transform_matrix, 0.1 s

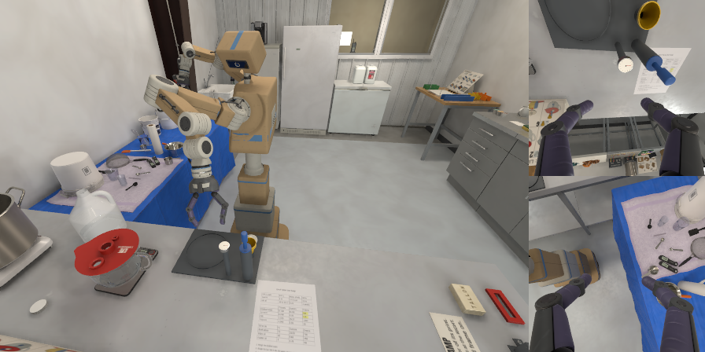R 492 -186 427, 12 37 -92, 95 -32 0, 75, tips 0 -46 146, 0 45 147. L 15 696 293, -14 39 -91, -99 -12 10, 70, tips 0 44 146, 0 -43 146. Base. Camera -238 1173 807, 12 -82 -56, -99 -14 -1
right matrix: 0.299 0.946 0.124 0.492 0.871 -0.324 0.368 -0.186 0.389 -0.002 -0.921 0.427; gripper: 0.075; thumb: 0.000 -0.046 0.146; index: 0.000 0.045 0.147
left matrix: 0.074 -0.987 -0.140 0.015 -0.914 -0.123 0.386 0.696 -0.398 0.100 -0.912 0.293; gripper: 0.070; thumb: 0.000 0.044 0.146; index: 0.000 -0.043 0.146
base: 0.000 0.000 0.000

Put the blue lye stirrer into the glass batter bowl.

right matrix: 0.299 0.946 0.125 0.492 0.871 -0.324 0.369 -0.186 0.390 -0.002 -0.921 0.427; gripper: 0.074
left matrix: 0.161 -0.975 -0.155 -0.040 -0.881 -0.213 0.422 0.686 -0.444 0.069 -0.893 0.289
